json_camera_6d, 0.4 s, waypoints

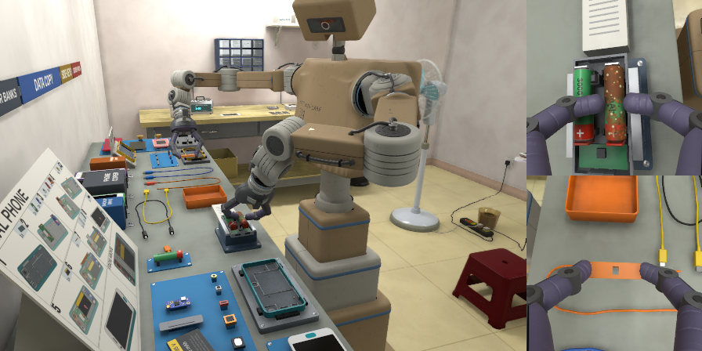R -262 -74 1299, 21 91 -36, -95 10 -30, 40, tips 0 -28 145, 0 29 146. L -57 110 954, -33 60 73, 93 8 36, 16, tips 0 16 129, 0 -16 130. Base. Camera 460, 0 -95 -32
{"right": {"position": [-0.262, -0.074, 1.299], "rotation": [0.235, -0.406, -0.883, -0.949, 0.099, -0.298], "gripper": 0.040, "thumb": [0.000, -0.028, 0.145], "index": [0.000, 0.029, 0.146]}, "left": {"position": [-0.057, 0.110, 0.954], "rotation": [-0.152, -0.797, 0.584, 0.931, 0.084, 0.356], "gripper": 0.016, "thumb": [0.000, 0.016, 0.129], "index": [0.000, -0.016, 0.130]}, "base": [0.000, 0.000, 0.000]}

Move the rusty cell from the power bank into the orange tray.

{"right": {"position": [-0.263, -0.074, 1.299], "rotation": [0.237, -0.396, -0.887, -0.949, 0.102, -0.299], "gripper": 0.026, "thumb": [0.000, 0.012, 0.125], "index": [0.000, -0.027, 0.109]}, "left": {"position": [-0.056, 0.113, 0.954], "rotation": [-0.160, -0.796, 0.583, 0.931, 0.074, 0.357], "gripper": 0.000, "thumb": [0.000, 0.008, 0.126], "index": [0.000, -0.003, 0.124]}, "base": [0.000, 0.000, 0.000]}
